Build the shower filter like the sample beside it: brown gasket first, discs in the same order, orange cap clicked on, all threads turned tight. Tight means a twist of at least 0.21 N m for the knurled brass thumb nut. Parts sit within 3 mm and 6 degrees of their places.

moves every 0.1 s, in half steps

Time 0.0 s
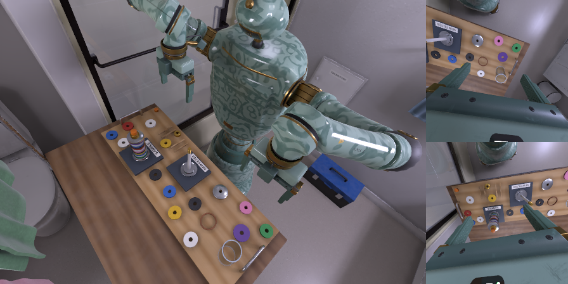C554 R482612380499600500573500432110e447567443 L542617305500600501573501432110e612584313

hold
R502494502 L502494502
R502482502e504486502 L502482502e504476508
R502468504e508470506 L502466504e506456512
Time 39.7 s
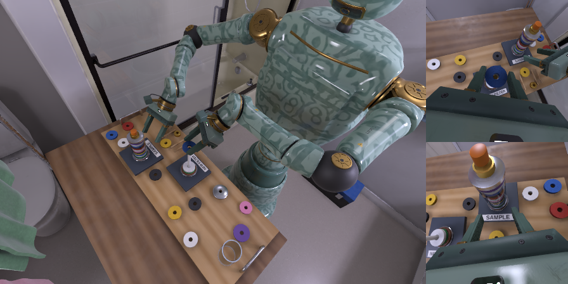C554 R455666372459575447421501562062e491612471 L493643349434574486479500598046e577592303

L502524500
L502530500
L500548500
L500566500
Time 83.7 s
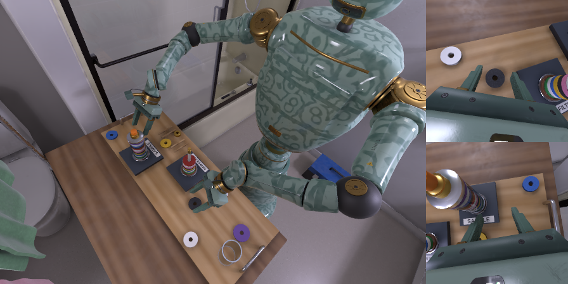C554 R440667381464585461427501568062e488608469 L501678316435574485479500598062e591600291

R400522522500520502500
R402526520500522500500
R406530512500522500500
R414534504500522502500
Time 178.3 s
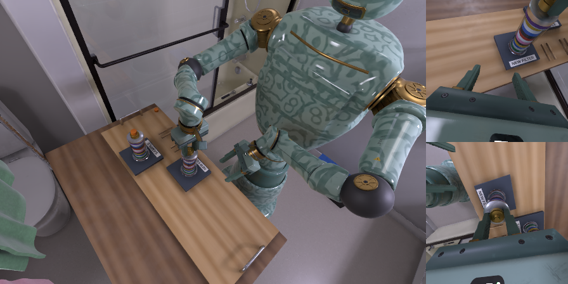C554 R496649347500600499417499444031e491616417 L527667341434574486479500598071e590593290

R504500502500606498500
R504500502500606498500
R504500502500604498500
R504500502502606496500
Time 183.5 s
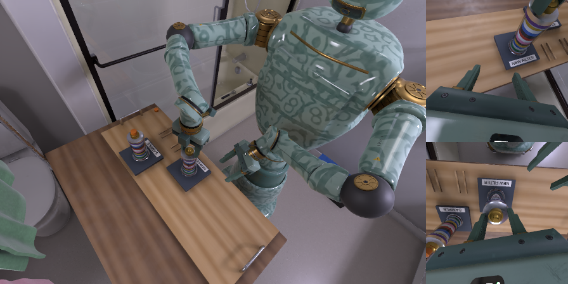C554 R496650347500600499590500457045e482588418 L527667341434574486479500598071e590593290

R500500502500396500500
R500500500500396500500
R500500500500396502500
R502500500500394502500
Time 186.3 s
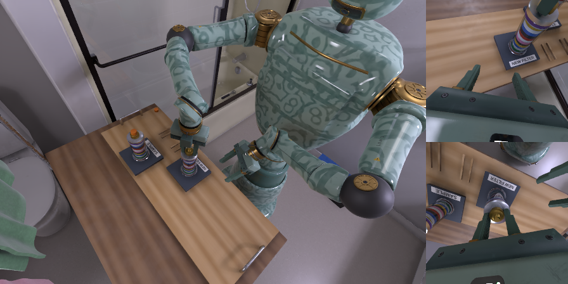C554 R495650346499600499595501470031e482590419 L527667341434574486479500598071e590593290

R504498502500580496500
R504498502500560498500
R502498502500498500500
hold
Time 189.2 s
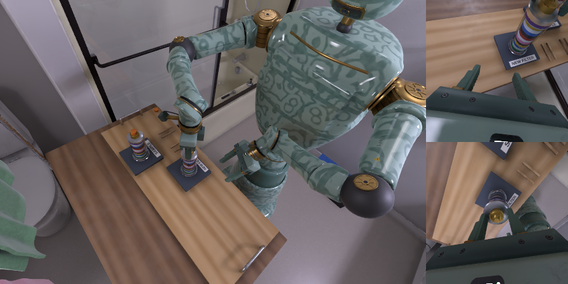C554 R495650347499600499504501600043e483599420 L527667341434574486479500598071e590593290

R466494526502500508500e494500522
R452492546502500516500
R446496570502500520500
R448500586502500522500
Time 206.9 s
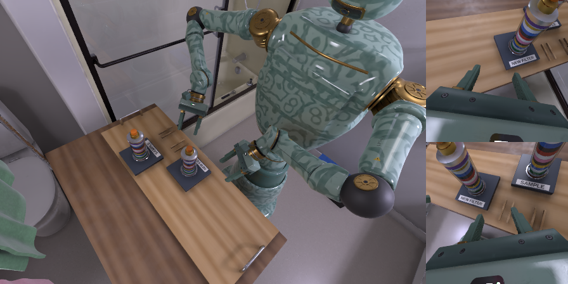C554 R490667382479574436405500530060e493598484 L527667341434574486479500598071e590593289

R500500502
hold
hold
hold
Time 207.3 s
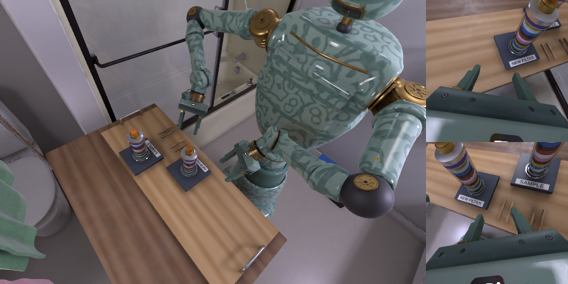C554 R490667382479574436405499530060e493598484 L527667341434574486479500598071e590593289

hold
hold
hold
hold
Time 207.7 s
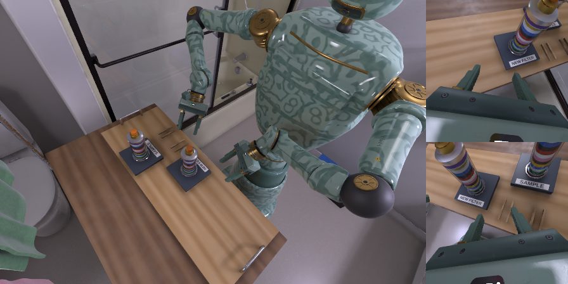C554 R490667382479574436405499530060e493598484 L527667341434574486479500598071e590593289

done
